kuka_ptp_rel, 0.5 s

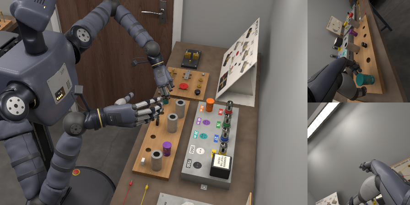R joints 38 30 -10 136 -138 61 -90, 498 -90 385, 33 93 -14, 92 -28 29, 96, tips 15 -12 123, 21 106 124, 4 106 125, -13 107 122, -28 104 102. L joints 44 93 -65 122 88 -31 -41, 429 353 29, 28 16 -95, -49 87 0, 41, tips 15 -18 124, 24 -75 125, 7 -73 125, -10 -40 66, -21 -39 60. Torso joints 708. Base. Camera 790 -815 1072, -25 70 -67, 94 34 0

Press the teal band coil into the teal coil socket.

L: PTP_REL {A1 -1.10, A2 -0.81, A3 -0.98, A4 0.31, A5 -7.42, A6 1.61, A7 8.22}
L: GRIP(25.2)
L: SET_thumb({thumb_x 0.2, thumb_y -5.4, thumb_z 0.0})
L: SET_index({index_x 0.0, index_y 7.8, index_z 0.0})
L: SET_middle({middle_x 0.0, middle_y 8.7, middle_z -0.2})
